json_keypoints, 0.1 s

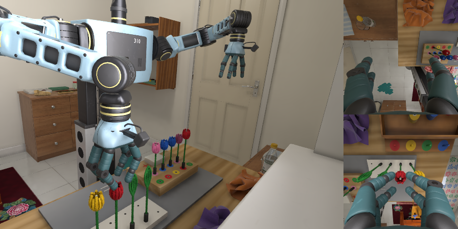R 485 -316 205, 0 0 -100, 1 -100 0, 20, tips 19 -18 131, 19 18 131, -19 18 131, -19 -18 131. L 428 314 405, 0 0 -100, 0 -100 0, 112, tips 19 66 131, 19 -66 131, -19 -66 131, -19 66 131. Base. Camera 825 -554 465, -61 74 -27, 76 65 7
{"right": {"points": [484.1, -316.3, 324.7, 484.3, -296.2, 204.7, 484.8, -336.0, 204.6], "thumb": [18.7, -18.2, 130.8], "index": [18.6, 17.8, 130.6], "middle": [-18.6, 17.9, 130.7], "ring": [-18.6, -17.7, 130.9]}, "left": {"points": [427.9, 314.0, 525.3, 427.7, 248.2, 405.3, 427.6, 379.9, 405.3], "thumb": [18.6, 66.1, 131.0], "index": [18.6, -66.1, 131.0], "middle": [-18.6, -66.1, 131.0], "ring": [-18.6, 66.1, 131.0]}, "base": [0.0, 0.0, 0.000]}

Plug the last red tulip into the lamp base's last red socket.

{"right": {"points": [483.3, -315.9, 304.1, 483.6, -299.6, 184.1, 484.0, -331.6, 184.0], "thumb": [18.7, -14.2, 130.8], "index": [18.6, 13.8, 130.6], "middle": [-18.6, 13.9, 130.7], "ring": [-18.6, -12.7, 130.9]}, "left": {"points": [427.9, 313.8, 525.3, 427.8, 248.1, 405.2, 427.7, 379.8, 405.3]}}
